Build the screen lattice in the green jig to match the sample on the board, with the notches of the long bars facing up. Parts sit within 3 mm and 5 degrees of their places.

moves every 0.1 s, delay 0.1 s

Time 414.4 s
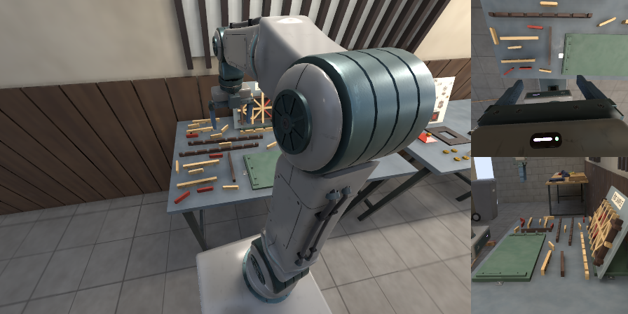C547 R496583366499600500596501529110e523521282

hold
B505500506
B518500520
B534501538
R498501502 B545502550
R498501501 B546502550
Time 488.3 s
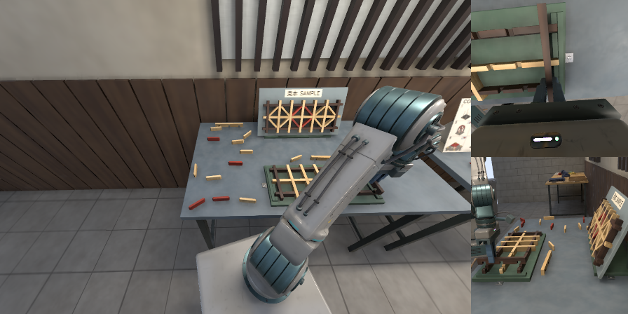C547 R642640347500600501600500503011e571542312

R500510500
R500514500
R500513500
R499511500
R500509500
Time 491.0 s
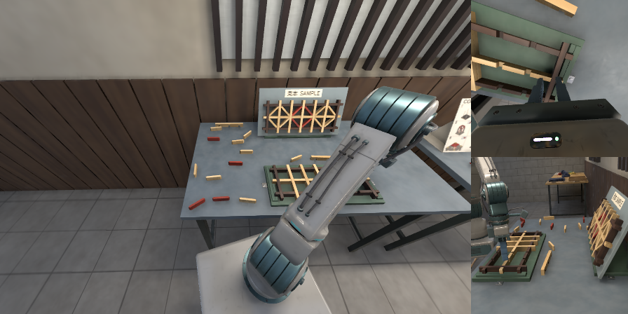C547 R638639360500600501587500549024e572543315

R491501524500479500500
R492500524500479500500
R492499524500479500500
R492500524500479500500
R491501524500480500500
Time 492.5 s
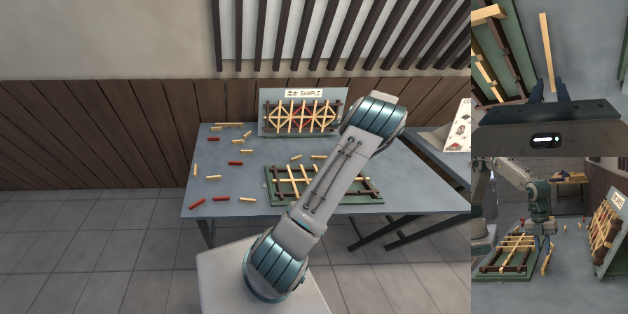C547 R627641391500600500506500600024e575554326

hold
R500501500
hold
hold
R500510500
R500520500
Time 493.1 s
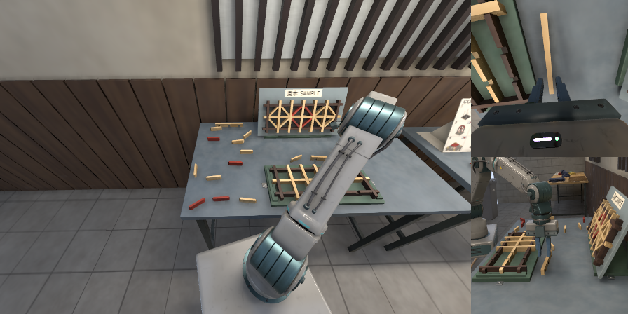C547 R627644391500600500504500600024e576554326

R500526500500499500500
R500524500
R500518500
R500513500
R500506500
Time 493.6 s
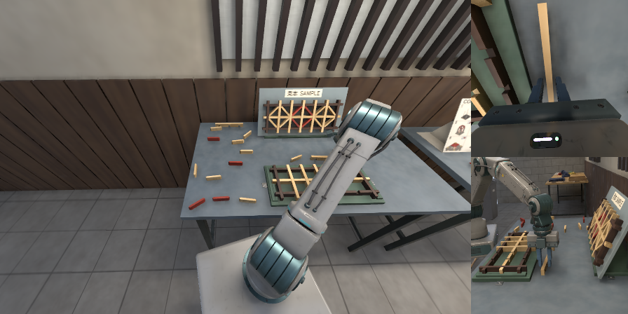C547 R627654391500600500503500600024e578558328

hold
hold
R500500500500500500476
hold
hold
hold
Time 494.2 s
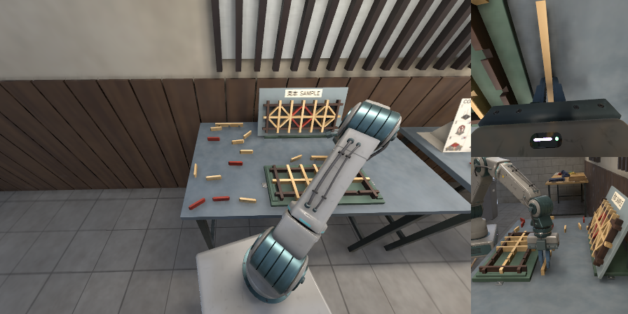C547 R627654391500600500503500600011e578558328

R500498500
R501489500
R501478500
R500469499500501500500
R499468498500503500500
R498473494500509500500
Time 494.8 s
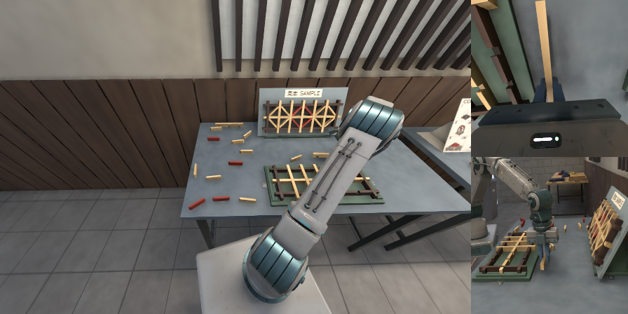C547 R627644391500600500505500600011e576554326

R496481488500515500500
R493491482500519500500
R491497479500520500500
R491500477500521500500
R491500477500521501500
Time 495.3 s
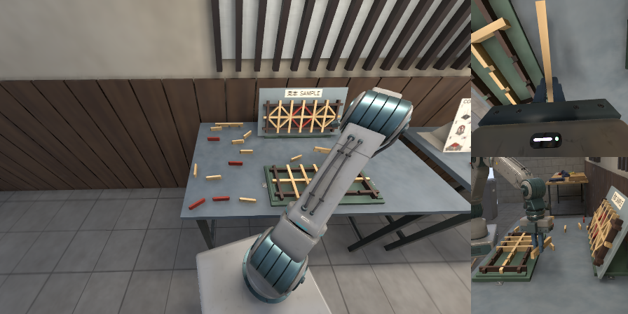C547 R624639383500600501532499595011e570546321

R491500476500520501500
R491500476500520500500
R491499476500520500500
R491499476499521500500
R491500476499521500500
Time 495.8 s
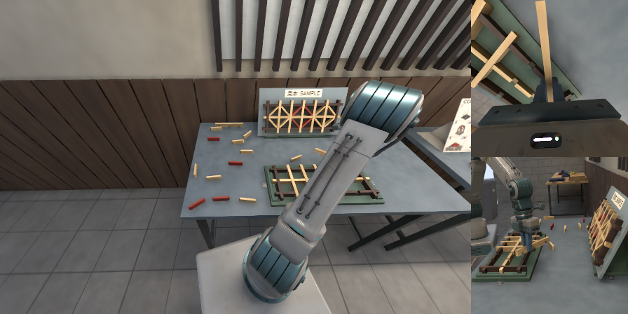C547 R619639370500600501566499575011e564540315

R491500476500520500500
R491499476500520500500
R491499476500520500500
R491500477500520501500
R491500477500520500500
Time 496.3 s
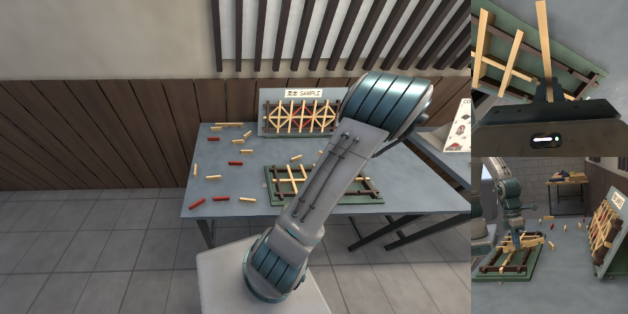C547 R615639360500600501586499551011e558534309

R491500476500521500500
R491500477500521500500
R492501479500520501500
R494503483499519501500
R495505489499516500500
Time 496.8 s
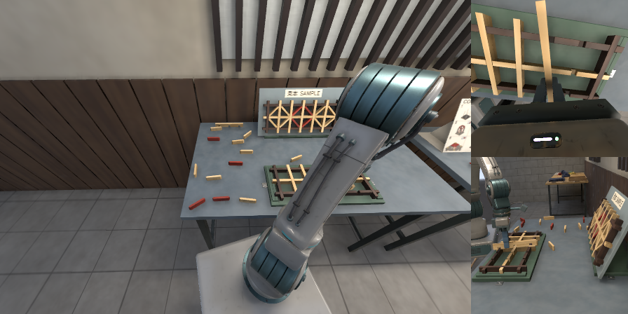C547 R611639349500600501598500518011e554530305

R497506493500511500500
R499505496500506500500
R500503498500503500500
R500501500
hold
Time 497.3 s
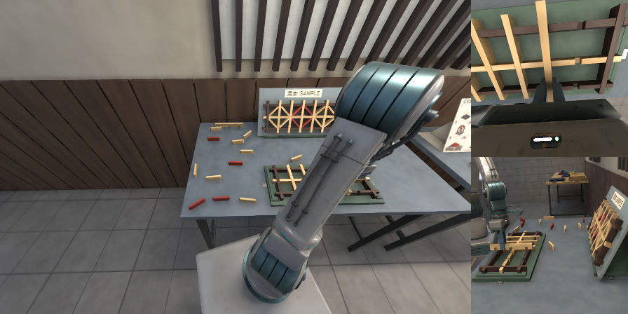C547 R610641346500600501600500503011e553530305

hold
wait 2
R500505500
R500510500
R499514500
R500513500
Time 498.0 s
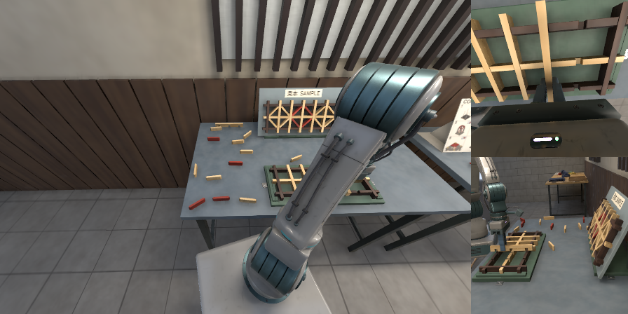C547 R610645346500600501600500503011e554531306

R500512500
R500509500
R500505500
R500503500
hold
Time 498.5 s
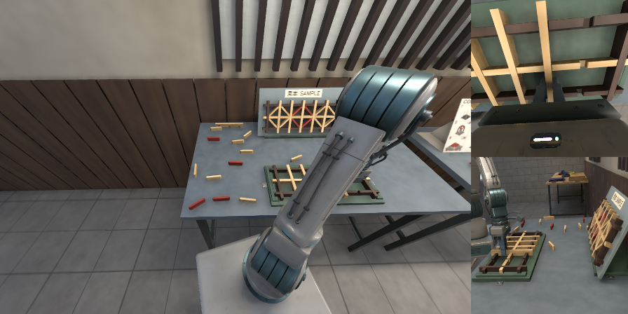C547 R610649346499600501600501503011e556532308

hold
R500502500
R500504500
R500505500
R500504500500500500513
hold
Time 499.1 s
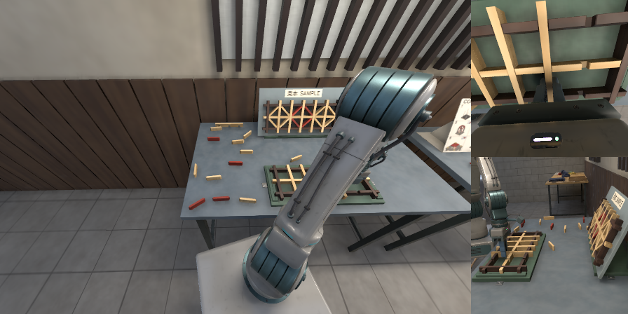C547 R610650346500600501600500503011e557533308

hold
hold
R500498500
R500490500
R499479500
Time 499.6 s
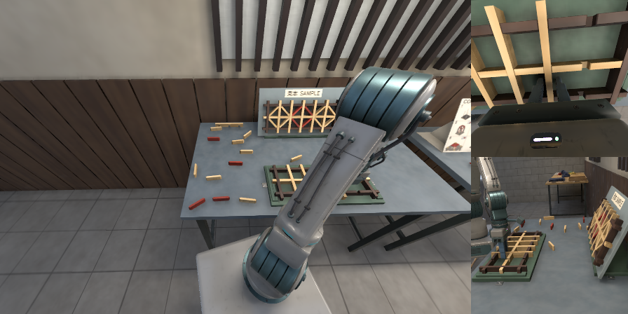C547 R610648346500600501600500503024e556533308

R493472503500497499500
R485472506501493499500
R471481513501489498500
R459492519501486498500
R450499525501485498500
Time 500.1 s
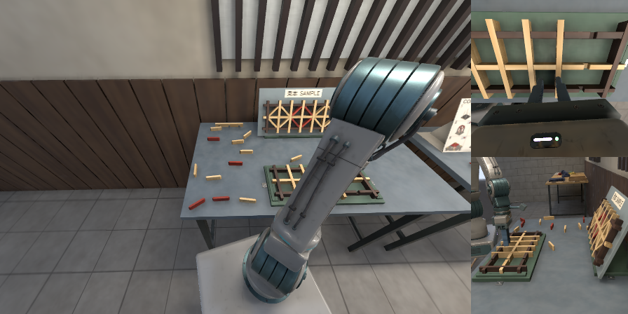C547 R597639352502600502598497519024e547528302

R449500527501485498500
R449499529502485498500
R449500530502485498500
R451500531502485498500
R452500532502485498500
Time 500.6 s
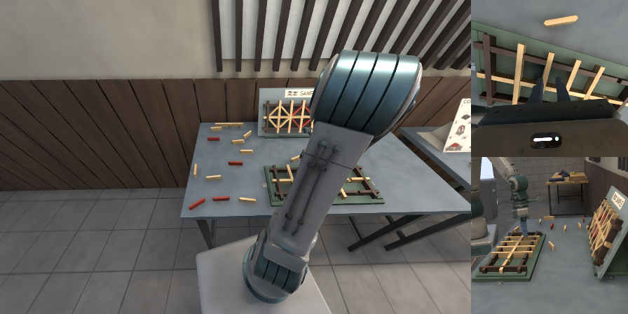C547 R574639364505600506591493541024e538526301

R453500534502485498500
R454500535502485499500
R456500537502485499500
R457499538502485499500
R458500539502485499500
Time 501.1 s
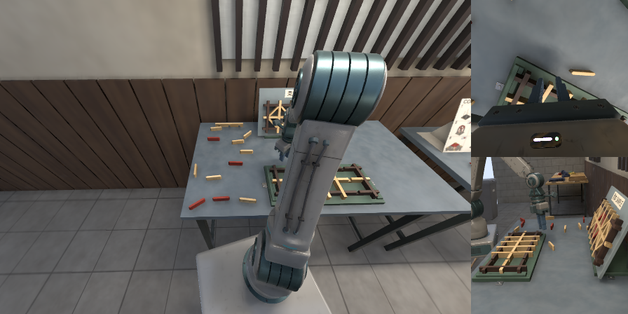C547 R550639384506599510575489565024e533528308

R459500540503485499500
R461500541503486499500
R461500542503485499500
R463500543503485499500
R464500544503485499500
